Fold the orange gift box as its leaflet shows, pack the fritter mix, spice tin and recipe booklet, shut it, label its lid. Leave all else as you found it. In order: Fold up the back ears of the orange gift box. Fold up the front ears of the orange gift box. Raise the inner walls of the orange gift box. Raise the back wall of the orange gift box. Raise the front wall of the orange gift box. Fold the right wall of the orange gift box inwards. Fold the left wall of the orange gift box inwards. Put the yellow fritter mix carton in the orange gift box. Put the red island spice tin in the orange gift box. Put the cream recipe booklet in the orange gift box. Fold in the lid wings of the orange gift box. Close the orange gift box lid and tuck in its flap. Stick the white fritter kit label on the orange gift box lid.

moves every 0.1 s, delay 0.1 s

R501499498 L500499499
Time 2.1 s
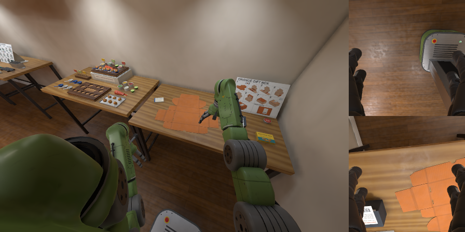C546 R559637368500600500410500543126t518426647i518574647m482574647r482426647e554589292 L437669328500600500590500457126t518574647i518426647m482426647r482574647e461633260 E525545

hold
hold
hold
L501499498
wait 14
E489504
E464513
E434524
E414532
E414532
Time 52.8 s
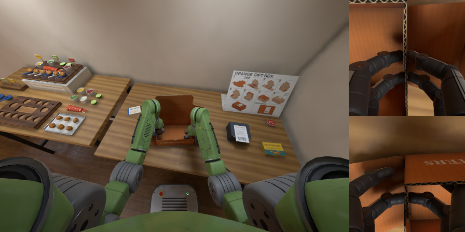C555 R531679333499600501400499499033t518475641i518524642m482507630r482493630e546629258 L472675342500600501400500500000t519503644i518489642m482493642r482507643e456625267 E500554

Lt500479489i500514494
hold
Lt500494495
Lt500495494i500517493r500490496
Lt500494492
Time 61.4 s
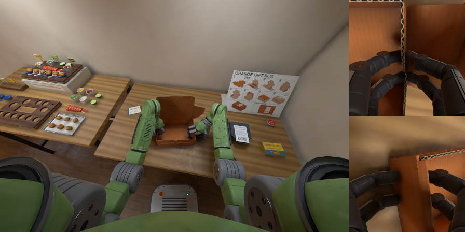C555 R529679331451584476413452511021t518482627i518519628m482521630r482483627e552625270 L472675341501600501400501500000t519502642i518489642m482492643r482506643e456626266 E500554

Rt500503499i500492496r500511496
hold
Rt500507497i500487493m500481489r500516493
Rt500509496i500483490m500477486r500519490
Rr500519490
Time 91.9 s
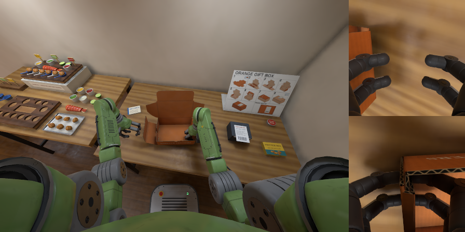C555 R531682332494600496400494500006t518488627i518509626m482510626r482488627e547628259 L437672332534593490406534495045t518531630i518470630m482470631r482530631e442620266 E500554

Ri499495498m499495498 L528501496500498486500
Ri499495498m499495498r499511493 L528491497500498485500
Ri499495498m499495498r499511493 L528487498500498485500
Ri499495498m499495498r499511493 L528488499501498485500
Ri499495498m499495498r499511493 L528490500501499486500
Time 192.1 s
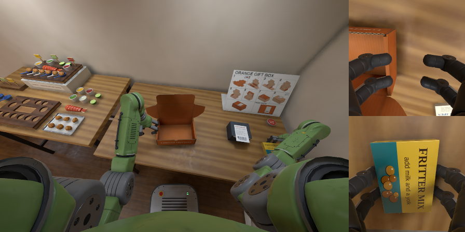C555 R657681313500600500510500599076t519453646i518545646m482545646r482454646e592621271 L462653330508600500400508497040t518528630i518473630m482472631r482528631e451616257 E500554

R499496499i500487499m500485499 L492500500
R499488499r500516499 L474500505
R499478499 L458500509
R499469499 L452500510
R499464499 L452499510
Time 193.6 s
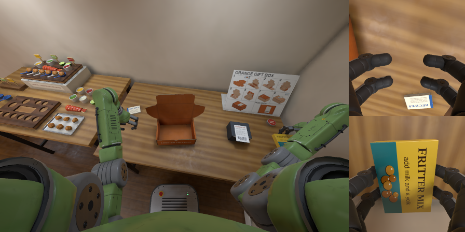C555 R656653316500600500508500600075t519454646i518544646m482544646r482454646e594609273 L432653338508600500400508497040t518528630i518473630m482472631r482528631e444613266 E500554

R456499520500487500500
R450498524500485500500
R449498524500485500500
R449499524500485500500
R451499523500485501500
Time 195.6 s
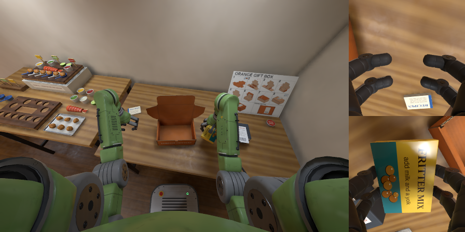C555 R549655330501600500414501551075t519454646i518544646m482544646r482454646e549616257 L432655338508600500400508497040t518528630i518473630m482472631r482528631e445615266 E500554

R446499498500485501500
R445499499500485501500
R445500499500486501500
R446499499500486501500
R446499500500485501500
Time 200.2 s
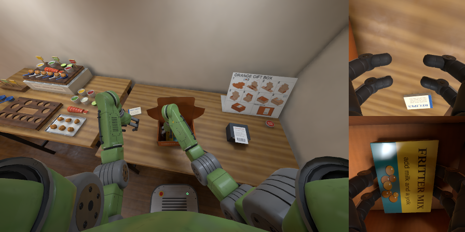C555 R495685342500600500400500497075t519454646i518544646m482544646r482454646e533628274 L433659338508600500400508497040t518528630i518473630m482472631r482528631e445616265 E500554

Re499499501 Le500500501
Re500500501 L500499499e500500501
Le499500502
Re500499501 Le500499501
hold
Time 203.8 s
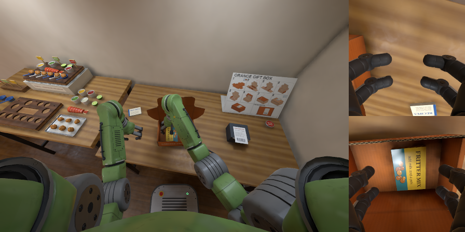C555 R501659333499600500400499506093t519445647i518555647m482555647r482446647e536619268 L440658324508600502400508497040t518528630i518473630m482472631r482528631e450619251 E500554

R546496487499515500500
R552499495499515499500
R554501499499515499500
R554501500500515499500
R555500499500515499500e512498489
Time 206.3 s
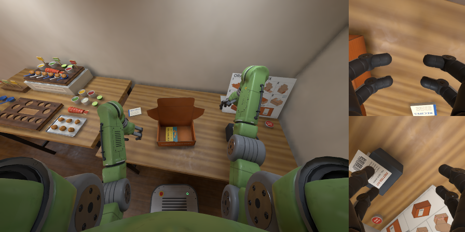C555 R582638353500600500447500585093t519445647i518555647m482555647r482446647e562603284 L440659324508600502400508497040t518528630i518473630m482472631r482528631e449620250 E500554

hold
hold
B501498500
B502489501
B505476502
B508464503
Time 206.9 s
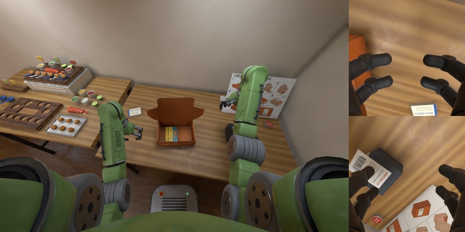C555 R584637353501600500447500585093t519445647i518555647m482555647r482446647e565603285 L441659324509600502400509497040t518528630i518473630m482472631r482528631e452620251 E500554

R508503500 B510454504
B511448504
B512446504
B511448504
B510454504
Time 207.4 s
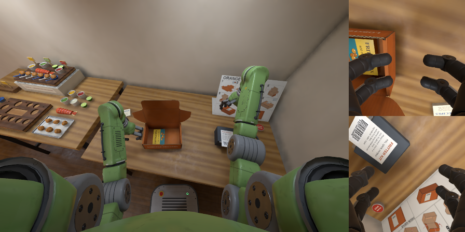C555 R582639353499600500447500585093t519445647i518555647m482555647r482446647e563603284 L439658324508600502400508497040t518528630i518473630m482472631r482528631e450620251 E500554

B508464504
B505475503
B502488501
hold
hold
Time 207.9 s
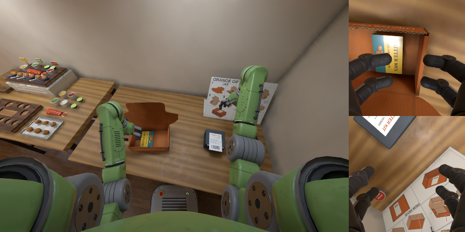C555 R581639353499600500447500585093t519445647i518555647m482555647r482446647e559603283 L438659323507600502400508497040t518528630i518473630m482472631r482528631e447620250 E500554

hold
hold
hold
hold
hold
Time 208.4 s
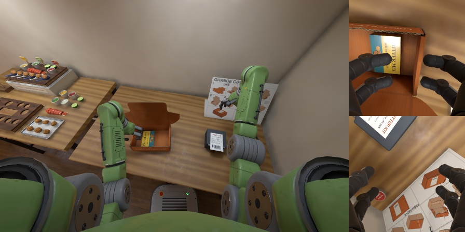C555 R583638353500600500447500585093t519445647i518555647m482555647r482446647e562603284 L440659324508600502400508496040t518528630i518473630m482472631r482528631e449620251 E500554

hold
hold
R517510497500506500500e507504500
R538522497500512500500e515507500
R547528497500515500500e518509502 Le500500501
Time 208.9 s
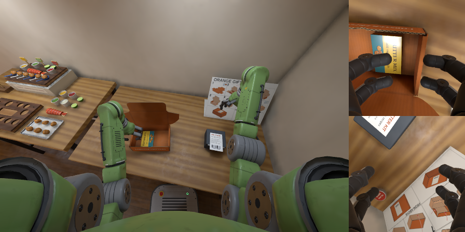C555 R588641353500600500452500588093t519445647i518555647m482555647r482446647e565604284 L440659324508600502400508497040t518528630i518473630m482472631r482528631e450620251 E500554

R502500499500500500500e501501501
Re492497499
hold
hold
hold
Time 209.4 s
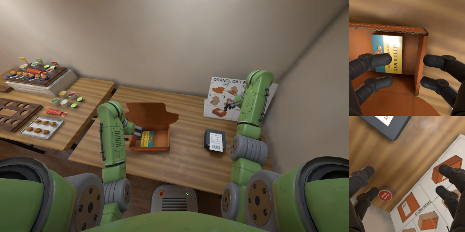C555 R591643352499600499455500589093t519445647i518555647m482555647r482446647e565604284 L440658324508600502400508497040t518528630i518473630m482472631r482528631e449620250 E500554

R502501500500501500500t500501500i500499500r500501500 L498500500
R516509499500505500500t500507500i500494500m500494500r500506500e506502502 L486499504
R531517498500510500500t500512497i500488498m500488498r500512498e513506502 L471499507500501501500
R538522497501512500500i500488496m500488497r500512496e516509502 L463499509
R538522497501512500500t500507497i500487490m500488491r500512490e517512504 L462499509499501501500e494497510
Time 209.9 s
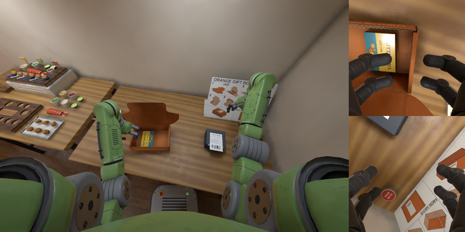C555 R601649352499600499466500594072t519456644i518544645m482544645r482456645e569606285 L429658326508600502400508497040t518528630i518473630m482472631r482528631e446618255 E500554

R538521497501512499500t500505496i500494493m500493493r500506493e510507503 L462498509499502501500e488494520
R538521497500512499500t500506493i500496495m500496494r500503495e508500501 L463498509e486495520
R537521497500513499500t500505497i500498501m500498501r500503501 L463499509500501502500
R538522497501513500500t500500499i500499499m500499499r500501499 L465500508500501502500
R539522497501512499500t499500500i500499500r500501500 L478499505
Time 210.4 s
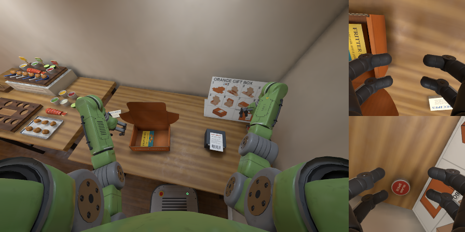C555 R620660351499600499487501599057t519464639i518536638m482537639r482464638e580608288 L411658331506600500400506500040t518528630i518473630m482472631r482528631e439615265 E500554

R536520497501511499500t500501501i500495498m500495498r500505498
R522512497501507499500t500500499i500501499m500501499r500499499 L500499499
R508504497t500500498
Re501512502
R498498499
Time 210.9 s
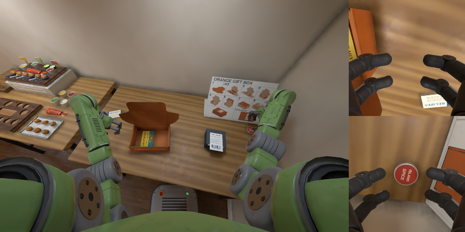C555 R632668350500600500500500600057t518463638i518536637m482536637r482464637e585609289 L407657332505600500400505500040t518528630i518473630m482472631r482528631e438615266 E500554

hold
hold
hold
hold
L501499499
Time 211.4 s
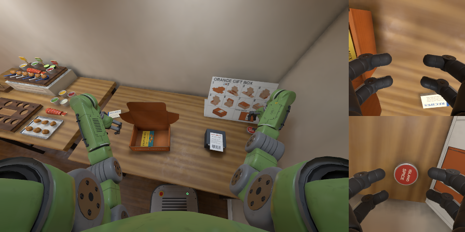C555 R632667350500600500499500600057t518463637i518536637m482537637r482464637e585609289 L408658332506600500400506500040t518528630i518473630m482472631r482528631e438615266 E500554

Re502508503
Re502508503 L499500499
Re501505502 Le499499501
hold
R503506499
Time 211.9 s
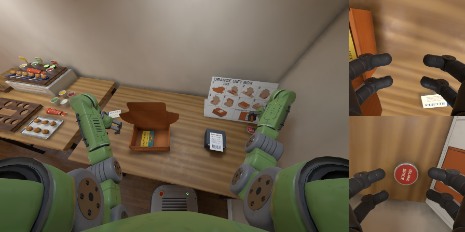C555 R632667350500600500499500600057t518463637i518536637m482537637r482464637e585611289 L408657332506600500400506500040t518528630i518473630m482472631r482528631e438614266 E500554

R510519498
R513529497500501500500
R513532498
R509529498
R503524498
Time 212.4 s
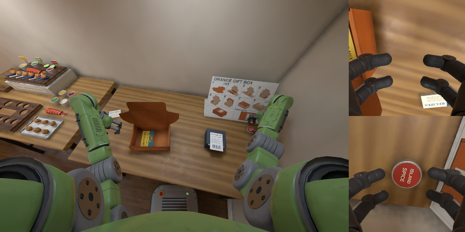C555 R637679350499600500500500600057t518463637i518536637m482537637r482464637e589614290 L408657332506600500400506500040t518528630i518473630m482472631r482528631e438614266 E500554

R499519499
R499514499
R499509499
hold
hold
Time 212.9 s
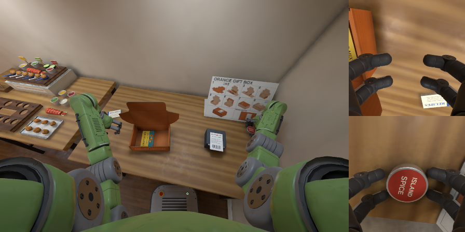C555 R638688350500600500500500600057t518463637i518536637m482537637r482464637e589615291 L408657332506600500400506500040t518528630i518473630m482472631r482528631e438614266 E500554

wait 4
R499500499t500501498i500498498m500498498r500502498
R499501499t500505494i500495494m500495494r500505494
R499501499t500505494
R499501499i500496496m500496496r500504496
R499501499i500496499m500496499r500504499
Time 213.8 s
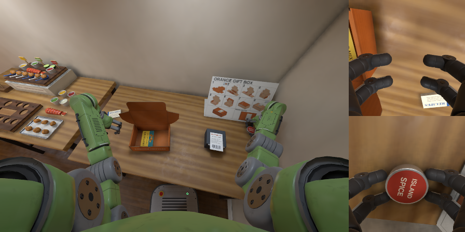C555 R638689350500600500500500600048t518468631i518531631m482531631r482469631e589616291 L408657332506600500400506500040t518528630i518473630m482472631r482528631e438614266 E500554

R499501499t500501500i500501500r500505500
Rt500497504i500501500m500495500r500501500
Rt500500502i500497499m500497499r500502499
Rt500503501i500492498m500494498r500506498
R500498499t500506498i500489496m500492496r500510496
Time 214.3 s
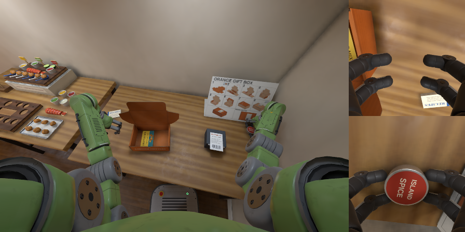C555 R638689350500600500500500600048t518467633i518531631m482528631r482470631e589616291 L408657332506600500400506500040t518528630i518473630m482472631r482528631e438614266 E500554

R500489499i500491497
R500478499m500494498r500509497
R499467499
R499459498
R499454499
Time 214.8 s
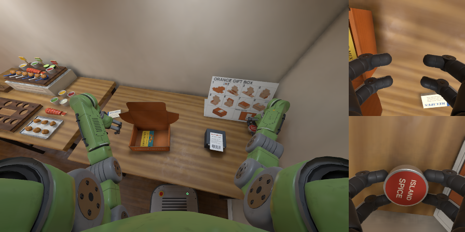C555 R638679350500600501500499600045t518469633i518529630m482526630r482471630e588613290 L408657332505600500400505500040t518528630i518473630m482472631r482528631e438614266 E500554

R497455499
R491461499
R482469498
R468480496
R455490495
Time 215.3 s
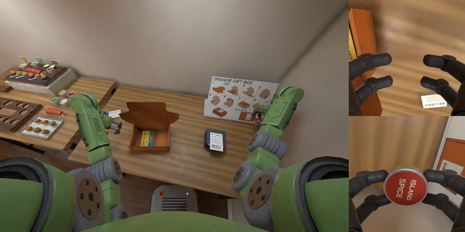C555 R630659349500600501500499600045t518469633i518529630m482527630r482472630e584610288 L408657332505600500400505500040t518528630i518473630m482472631r482528631e438614266 E500554

R448496495
R445498495
R445500495
R445500494
R446500491
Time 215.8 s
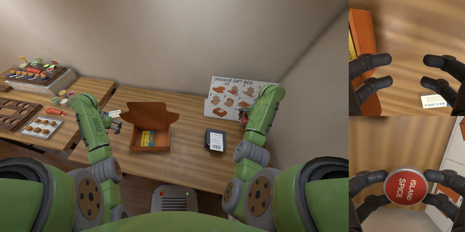C555 R605658347501600501500499600045t518469633i518529630m482527630r482472630e568616280 L408657332506600500400506500040t518528630i518473630m482472631r482528631e439614266 E500554

R448500486
R450500480
R453500474
R456500469
R457501465
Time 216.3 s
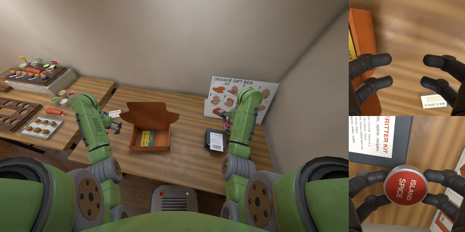C555 R579657338501600501500499600045t518469633i518529630m482527630r482472630e556621265 L408657332506600500400506500040t518528630i518473630m482472631r482528631e439614266 E500554

R457501464
R457501465
R458501465e490497464
R461500467e494493465
R475500478e498493478
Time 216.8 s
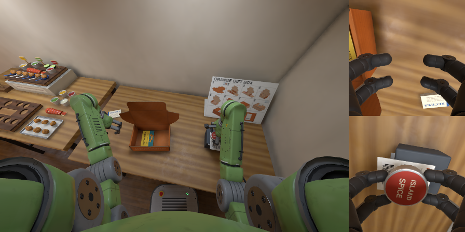C555 R554659318501600501500499600045t518469633i518529630m482527630r482472630e550622245 L408658333506600500400506500040t518528630i518473630m482472631r482528631e439615266 E500554

hold
hold
hold
hold
hold
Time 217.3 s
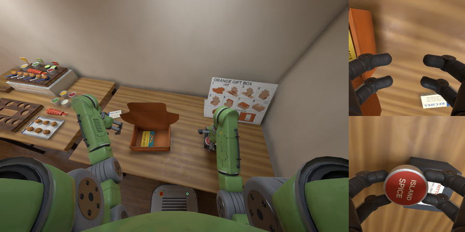C555 R552660316500600500500500600045t518469633i518529630m482527630r482472630e549622243 L408659333506600500400506500040t518528630i518473630m482472631r482528631e439615266 E500554

R500500497
hold
hold
hold
hold
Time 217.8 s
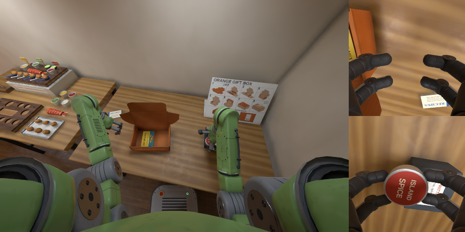C555 R552660316500600500500500600045t518469633i518529630m482527630r482472630e550622243 L408659333506600500400506500040t518528630i518473630m482472631r482528631e439615266 E500554

B500506500
B501518500
B501531500
B501541500
B502549500
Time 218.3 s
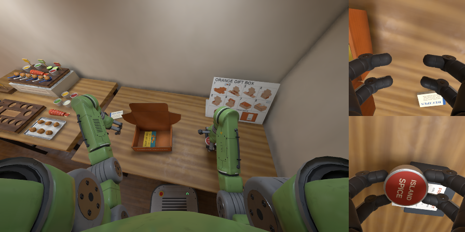C555 R550660316499600500500500600045t518469633i518529630m482527630r482472630e544622243 L406658333505600500400505500040t518528630i518473630m482472631r482528631e433615266 E500554

B502554500
B502555500
B502553499
B502548499
B501540500
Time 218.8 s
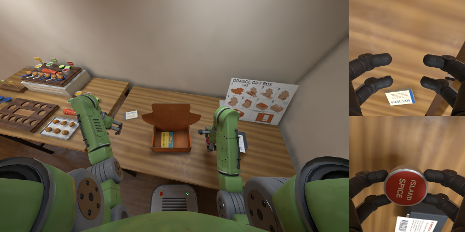C555 R552660316500600500500500600045t518469633i518529630m482527630r482472630e549622243 L409659333506600500400506500040t518528630i518473630m482472631r482528631e438615266 E500554

B501531500
B501519500
L504498499
hold
Rt500505498m500495499
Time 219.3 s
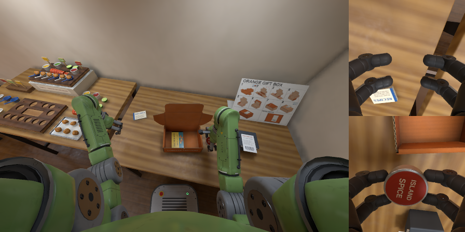C555 R553660316500600500500500600045t518469633i518529630m482527630r482472630e551622243 L409659333506600500400506500040t518528630i518473630m482472631r482528631e441615266 E500554

hold
hold
hold
hold
hold
